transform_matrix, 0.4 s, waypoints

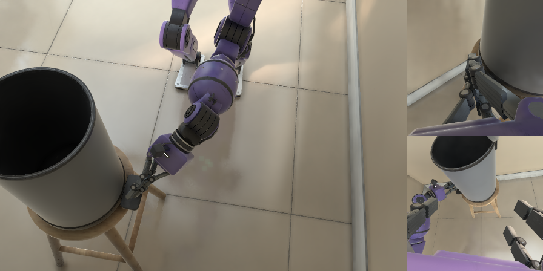R 499 -320 851, 66 18 -73, -15 -92 -36, 128. L 781 -82 502, 64 -56 -53, -54 -81 22, 0. Camera 1080 130 1402, -47 -7 -88, -16 99 1
right matrix: 0.738 -0.151 0.658 0.499 -0.350 -0.919 0.182 -0.320 0.577 -0.364 -0.731 0.851; gripper: 0.128
left matrix: 0.555 -0.536 0.636 0.781 -0.139 -0.814 -0.564 -0.082 0.820 0.225 -0.527 0.502; gripper: 0.000

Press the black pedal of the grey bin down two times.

right matrix: 0.738 -0.151 0.657 0.499 -0.350 -0.919 0.182 -0.320 0.577 -0.364 -0.731 0.851
left matrix: 0.557 -0.534 0.636 0.778 -0.142 -0.816 -0.561 -0.078 0.818 0.222 -0.530 0.541; gripper: 0.040
